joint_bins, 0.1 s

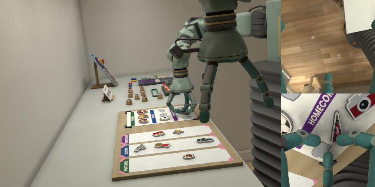R joints 92 79 -111 130 -129 90 38, 326 -376 847, 0 0 -100, -98 21 0, 29, tips 0 -22 132, 20 11 132, -20 11 132. L joints 111 44 -100 89 -114 116 -84, 530 274 1057, 0 0 -100, 0 -100 0, 142, tips 0 82 147, 71 -41 147, -71 -41 147. Torso joints 345. Base. Camera 893 867 1251, -29 -93 -22, -94 32 -11

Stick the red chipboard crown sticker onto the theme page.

126 127 128 127 127 126 129 52 128 128 128 128 128 128 128 128 128 128 128 128 128 128 128 128 255 128 128 128 128 128 128 128 128 128 128 128 128 128
